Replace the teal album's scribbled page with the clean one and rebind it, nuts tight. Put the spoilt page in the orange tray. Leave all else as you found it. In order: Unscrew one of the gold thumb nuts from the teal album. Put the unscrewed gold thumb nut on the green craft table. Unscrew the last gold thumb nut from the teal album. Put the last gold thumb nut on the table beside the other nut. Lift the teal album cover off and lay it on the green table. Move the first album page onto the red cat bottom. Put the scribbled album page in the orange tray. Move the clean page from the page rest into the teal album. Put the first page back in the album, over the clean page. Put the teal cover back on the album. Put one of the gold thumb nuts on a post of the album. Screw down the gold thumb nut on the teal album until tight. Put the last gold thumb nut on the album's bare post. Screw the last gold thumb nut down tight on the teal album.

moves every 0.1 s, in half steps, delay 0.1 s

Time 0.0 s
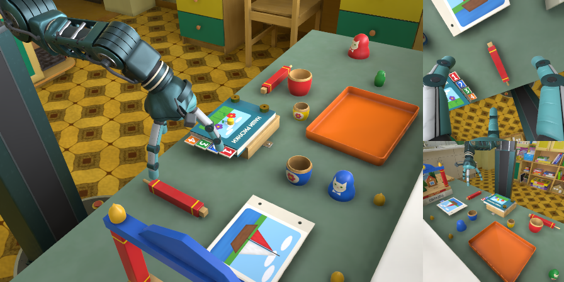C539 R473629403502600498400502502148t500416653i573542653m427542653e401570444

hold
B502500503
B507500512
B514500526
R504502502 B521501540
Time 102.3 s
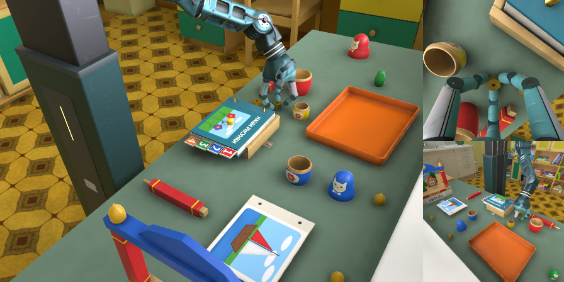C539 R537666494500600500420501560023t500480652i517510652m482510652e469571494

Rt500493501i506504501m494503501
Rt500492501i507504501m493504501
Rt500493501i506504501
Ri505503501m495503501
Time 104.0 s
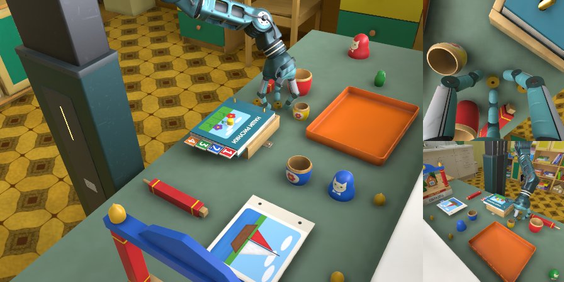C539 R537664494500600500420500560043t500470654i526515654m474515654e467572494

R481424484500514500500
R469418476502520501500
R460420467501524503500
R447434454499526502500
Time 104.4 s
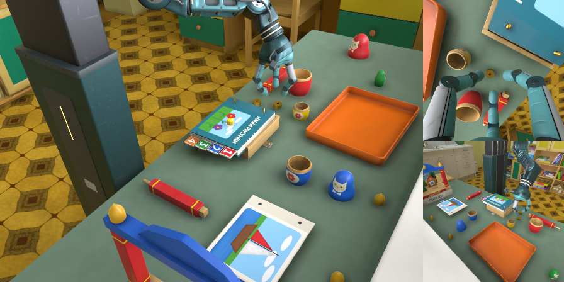C539 R532647490500600500428500569042t500471653i525515653m475515653e454575491

R438450441499526502500i499500500
R429472432500524500500
R426490428500524500500
R425506426499524502500
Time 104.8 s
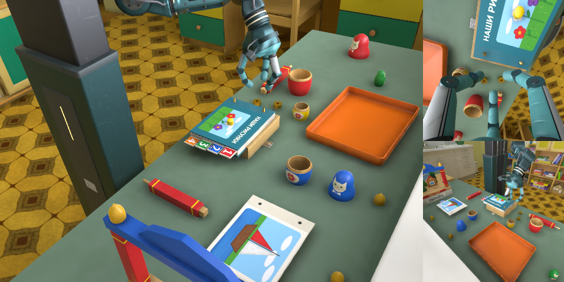C539 R521638479500600500440500580041t500471653i525514653m475515653e444577489

R428514425499524502500
R435520433497522501500
R445520444497520501500
R462516459498514499500
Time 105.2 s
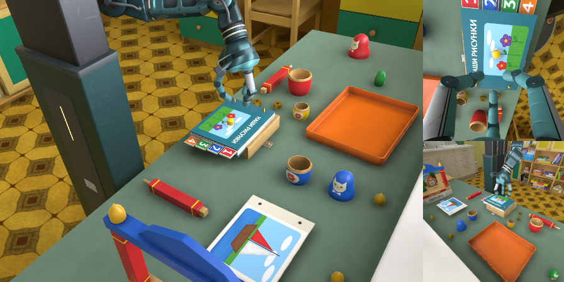C539 R505641463500600500456500590041t500471653i525514653m475515653e432576491

R475512474500510500500
R488506488
R495502496
hold
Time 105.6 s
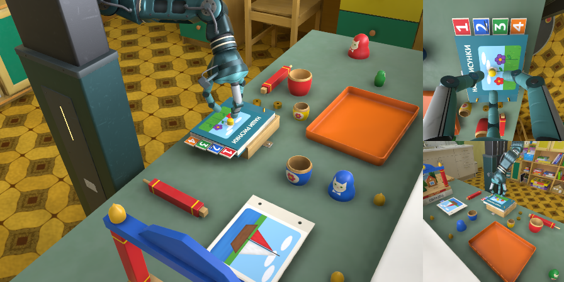C539 R500643458500600501461499592041t500471653i525514653m475515653e431576492

hold
R500508500t500502500i498499500m502499500
R499518497t500506498i493496497m507496497
R500528496498498499500t500502500i499499500m502499500
R501532494
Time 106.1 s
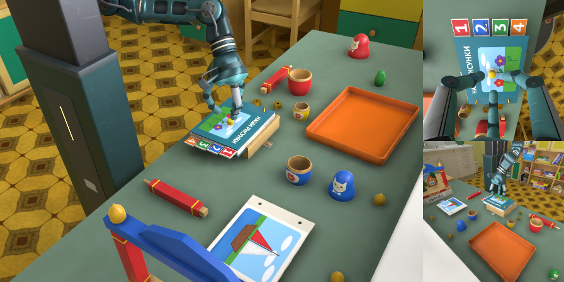C539 R500645458500600500461499592037t500473652i523513652m477514652e431576492

R500532496500498500500
R501526498t500499500
R500518500
R500510500
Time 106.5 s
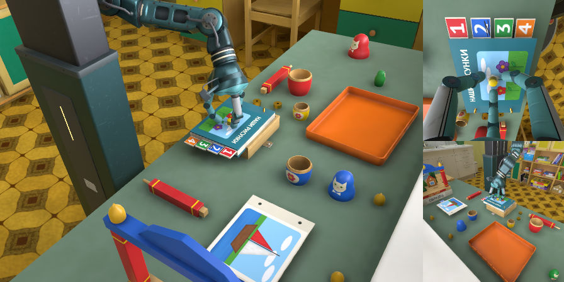C539 R500651457500600500460500592036t500474653i523513653m477513652e432576491

R500504500
hold
hold
Rt500505500i495497500m505497500
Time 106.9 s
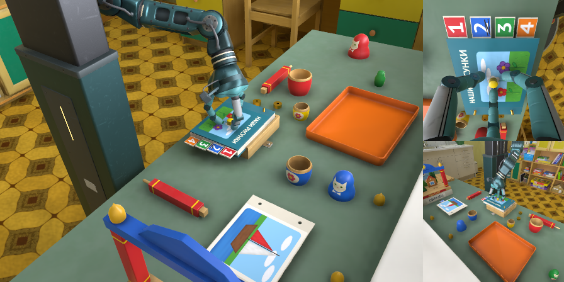C539 R500652457500600500460500592036t500473652i523513652m477513652e432576491

Rt500511500i490494500m509495500
Rt500512500m510494500
Rt500503500i497498500m503498500
Rt500509495i487492493m514492493
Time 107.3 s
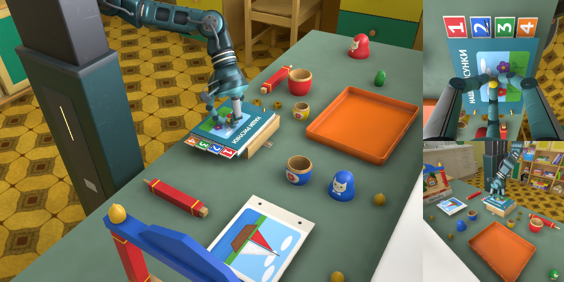C539 R500652457500600500460500592018t500484652i516509653m484509653e432576491

Rt500517490i477487484m524486484
Rt500524486i471483478m530483477
Rt500522487i474485480
R498498499t500521487
R498492499
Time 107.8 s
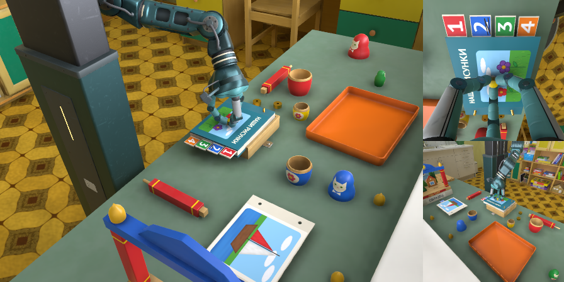C539 R500652457500600500460500592011t500487650i511506650m487508651e432576491

R498480499
R500466500
R500458500
R500456500
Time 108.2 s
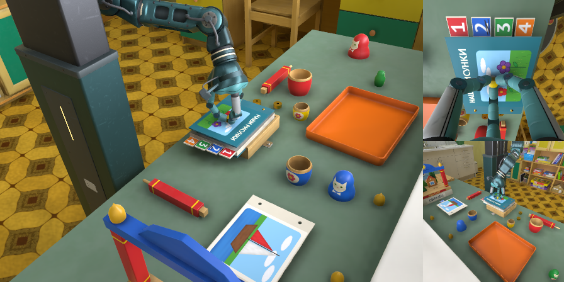C539 R500649457500600500460500592011t500487650i511506650m487507651e431576492

R500466500
R502482501
hold
hold
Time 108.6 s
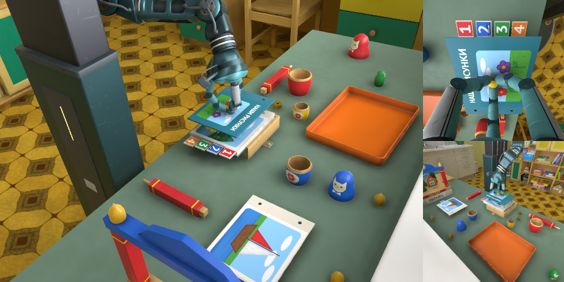C539 R500642457500600500460500592011t500487650i511506650m487507651e430576492

hold
R494496495
R488492488500502500500
R483486481500506500500
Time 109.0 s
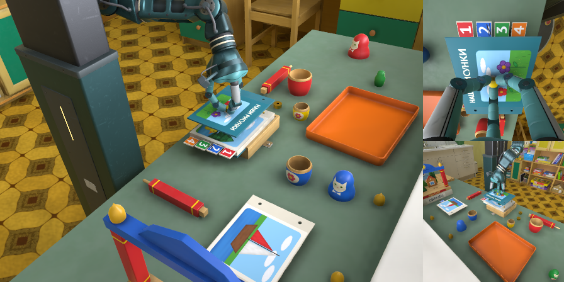C539 R500641456500600500460500592011t500487650i511506650m487507651e430576492

R476482475500508500500
R474480472500508500500
R476482473500508500500
R480484477
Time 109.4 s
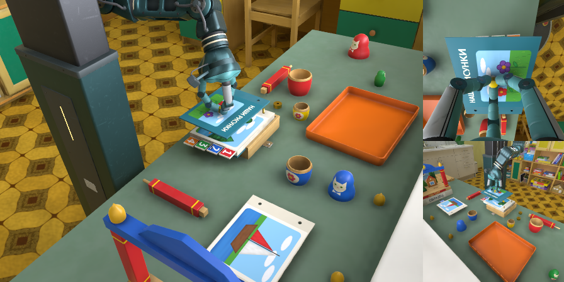C539 R494637450500600500466500594011t500487650i511506650m487507651e428576494

R486488484497504501500
R493494492
R499498497500502500500
hold
